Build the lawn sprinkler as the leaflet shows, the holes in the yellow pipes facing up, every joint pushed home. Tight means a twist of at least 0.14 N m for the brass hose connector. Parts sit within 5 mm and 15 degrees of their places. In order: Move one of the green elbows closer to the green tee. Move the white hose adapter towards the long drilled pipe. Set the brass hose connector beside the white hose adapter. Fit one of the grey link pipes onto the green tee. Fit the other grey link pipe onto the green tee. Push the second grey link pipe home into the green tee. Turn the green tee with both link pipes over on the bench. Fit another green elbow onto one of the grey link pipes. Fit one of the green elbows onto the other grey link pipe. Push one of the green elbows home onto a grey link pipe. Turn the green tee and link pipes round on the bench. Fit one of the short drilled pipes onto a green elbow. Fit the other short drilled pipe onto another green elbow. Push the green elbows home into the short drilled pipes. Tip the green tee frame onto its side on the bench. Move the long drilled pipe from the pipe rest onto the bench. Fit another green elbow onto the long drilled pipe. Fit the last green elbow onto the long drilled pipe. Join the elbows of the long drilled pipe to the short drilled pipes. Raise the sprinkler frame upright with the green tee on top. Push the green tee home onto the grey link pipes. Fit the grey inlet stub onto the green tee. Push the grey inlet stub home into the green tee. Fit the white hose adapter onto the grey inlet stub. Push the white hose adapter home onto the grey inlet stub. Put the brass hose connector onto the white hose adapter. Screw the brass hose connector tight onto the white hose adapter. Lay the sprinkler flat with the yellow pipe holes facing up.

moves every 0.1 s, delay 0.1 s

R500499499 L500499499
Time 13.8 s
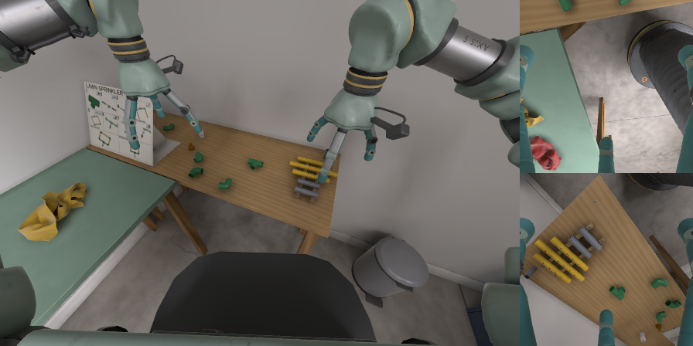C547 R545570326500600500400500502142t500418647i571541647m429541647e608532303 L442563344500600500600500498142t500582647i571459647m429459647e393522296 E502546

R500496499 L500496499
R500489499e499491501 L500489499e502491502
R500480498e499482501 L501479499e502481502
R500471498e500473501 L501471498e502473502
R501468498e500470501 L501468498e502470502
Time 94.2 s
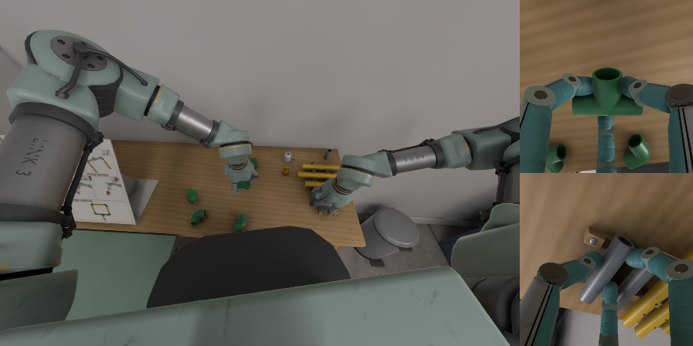C553 R562645321501599513505487599032t500487650i522518647m477518647e623554303 L484636339497598520599500515029t500522645i518490646m478487646e434533314 E493553

L494499498501526506500e494500499
L494499498500525506500e495503500
L495498498501525506500e494504500
L495498498501525506500
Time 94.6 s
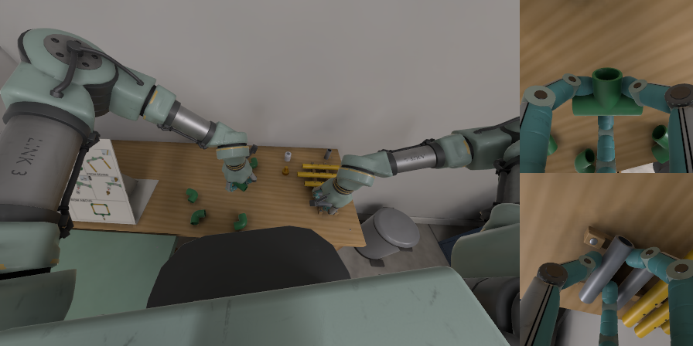C553 R562645321501599513505487599032t500487650i522518647m477518647e623554303 L483636338497598522599506487029t500522645i518490646m478487646e433533314 E493553

R500498504 L495498498501526506500
L494498498501526506500e493502499
L494498498500526506500e493502499
L494499498500525506500e493501499
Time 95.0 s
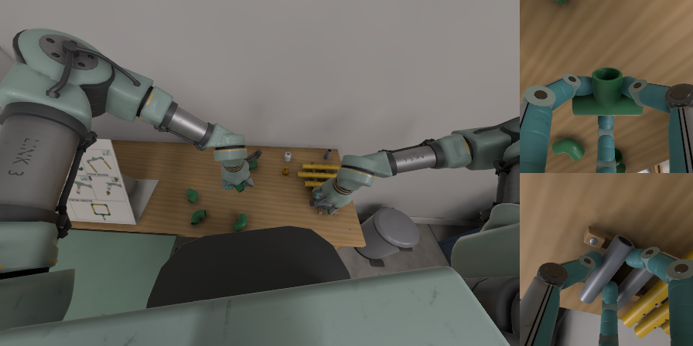C553 R562645321501599513505487599032t500487650i522518647m477518647e623554303 L481636338496597523591513461029t500522645i518490646m478487646e431532313 E493553

L495498498500525506500e493501499
L495498498501526506500e494502499
L495498498501526507500i461518468e495499499
L494499498501526507500e495501499
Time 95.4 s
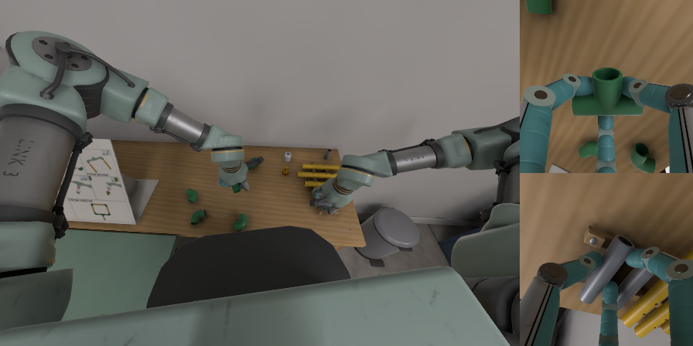C553 R562645321501599513505487599032t500487650i522518647m477518647e623554303 L480635338497597524576518437029t500522645i518490646m478487646e429533313 E493553

L494498498501525507500e495501499
L494498498501525507500e496500499
L495498497500525507500e497499499
L494498498500525507500e495501499
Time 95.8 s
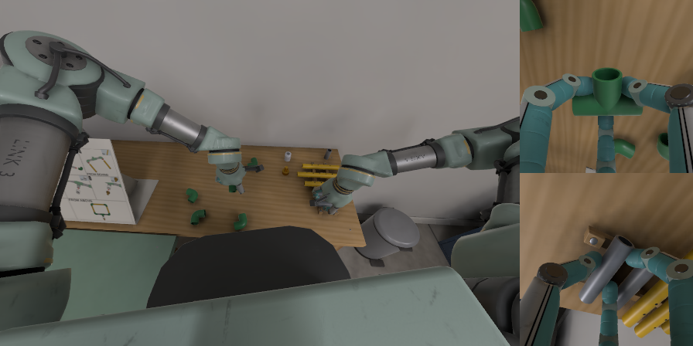C553 R562644321501599513505487599032t500487650i522518647m477518647e623554303 L478635337496596527551525418029t500522645i518490646m478487646e428532313 E493553

R500498504 L495499498500525507500e495500499
L495499498501524507500e497497499
L496499498501518505500e500496499
Le502498500
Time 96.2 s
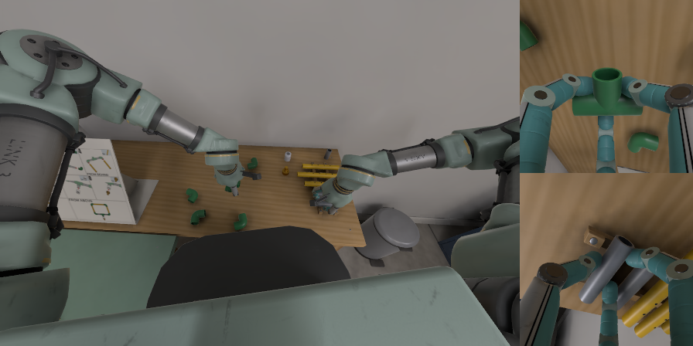C553 R562644321501599513505487599032t500487650i522518647m477518647e623554303 L477635337496596528526528408029t500522645i518490646m478487646e427532312 E493553

hold
hold
hold
hold
L498499499500508503500e495505500
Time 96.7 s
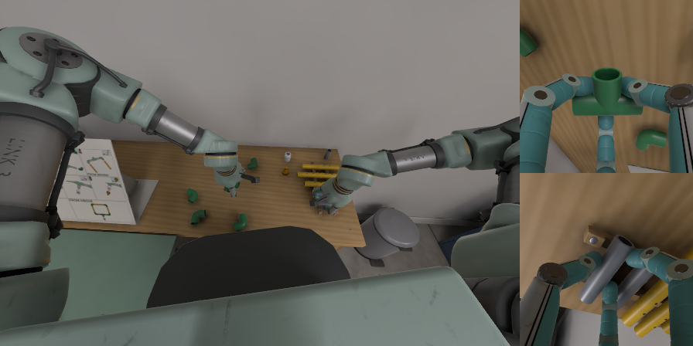C553 R562645321501599513505487599032t500487650i522518647m477518647e623554303 L476635337496596528523528407029t500522645i518490646m478487646e427532312 E493553

L496498498500515505500
L495498498500522507500
L494498498500524507500e496501499
L495498498501525508500e494502499
